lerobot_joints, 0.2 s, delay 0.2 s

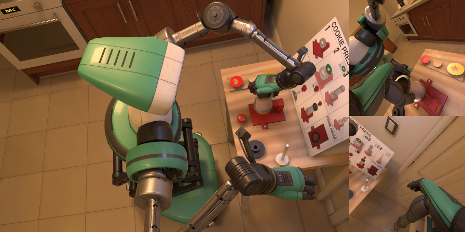R joints 28 112 26 110 111 -87 28, 410 -342 380, 0 0 -100, 100 0 0, 96, tips 15 -12 123, 21 106 124, 4 106 125, -13 107 122, -28 104 102. L joints 126 9 -113 69 136 -115 -151, 469 51 156, 0 0 -100, 89 -46 0, 45, tips 16 -16 124, 24 -73 125, 6 -80 125, -10 -43 56, -22 -42 51. Torso joints 183. Base. Camera 265 -529 1224, -12 45 -88, 98 -9 -18
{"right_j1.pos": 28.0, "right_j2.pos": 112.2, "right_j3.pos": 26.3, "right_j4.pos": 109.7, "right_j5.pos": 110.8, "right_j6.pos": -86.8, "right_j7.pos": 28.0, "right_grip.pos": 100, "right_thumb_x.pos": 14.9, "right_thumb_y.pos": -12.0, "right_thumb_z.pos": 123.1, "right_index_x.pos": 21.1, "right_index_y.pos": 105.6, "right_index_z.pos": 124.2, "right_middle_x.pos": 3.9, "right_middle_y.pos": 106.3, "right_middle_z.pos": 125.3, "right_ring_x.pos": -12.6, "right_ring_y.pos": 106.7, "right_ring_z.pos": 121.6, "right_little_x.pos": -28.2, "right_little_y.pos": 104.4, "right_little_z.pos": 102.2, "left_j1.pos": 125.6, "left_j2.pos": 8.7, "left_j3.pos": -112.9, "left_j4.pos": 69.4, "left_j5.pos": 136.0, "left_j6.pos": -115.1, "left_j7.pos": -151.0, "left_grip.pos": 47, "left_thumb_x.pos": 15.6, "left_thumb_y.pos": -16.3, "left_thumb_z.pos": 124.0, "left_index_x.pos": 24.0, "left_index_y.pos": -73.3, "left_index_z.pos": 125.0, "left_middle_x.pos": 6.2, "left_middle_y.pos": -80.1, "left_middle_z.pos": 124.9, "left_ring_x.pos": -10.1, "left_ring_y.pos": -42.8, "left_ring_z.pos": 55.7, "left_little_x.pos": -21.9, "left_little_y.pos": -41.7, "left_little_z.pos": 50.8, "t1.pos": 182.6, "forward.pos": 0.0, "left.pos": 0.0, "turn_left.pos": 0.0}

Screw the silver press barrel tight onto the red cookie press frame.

{"right_j1.pos": 28.1, "right_j2.pos": 112.5, "right_j3.pos": 26.6, "right_j4.pos": 109.4, "right_j5.pos": 111.2, "right_j6.pos": -87.0, "right_j7.pos": 27.9, "right_grip.pos": 100, "right_thumb_x.pos": 14.9, "right_thumb_y.pos": -12.0, "right_thumb_z.pos": 123.1, "right_index_x.pos": 21.1, "right_index_y.pos": 105.6, "right_index_z.pos": 124.3, "right_middle_x.pos": 3.9, "right_middle_y.pos": 106.3, "right_middle_z.pos": 125.3, "right_ring_x.pos": -12.6, "right_ring_y.pos": 106.7, "right_ring_z.pos": 121.6, "right_little_x.pos": -28.2, "right_little_y.pos": 104.3, "right_little_z.pos": 102.2, "left_j1.pos": 127.0, "left_j2.pos": 12.7, "left_j3.pos": -114.9, "left_j4.pos": 70.6, "left_j5.pos": 145.2, "left_j6.pos": -108.7, "left_j7.pos": -134.1, "left_grip.pos": 54, "left_thumb_x.pos": 15.9, "left_thumb_y.pos": -12.1, "left_thumb_z.pos": 124.0, "left_index_x.pos": 24.2, "left_index_y.pos": -77.1, "left_index_z.pos": 125.0, "left_middle_x.pos": 6.3, "left_middle_y.pos": -83.9, "left_middle_z.pos": 125.4, "left_ring_x.pos": -10.6, "left_ring_y.pos": -42.4, "left_ring_z.pos": 56.0, "left_little_x.pos": -21.4, "left_little_y.pos": -41.4, "left_little_z.pos": 51.0, "t1.pos": 180.4, "forward.pos": -0.1, "left.pos": 0.0, "turn_left.pos": 0.0}
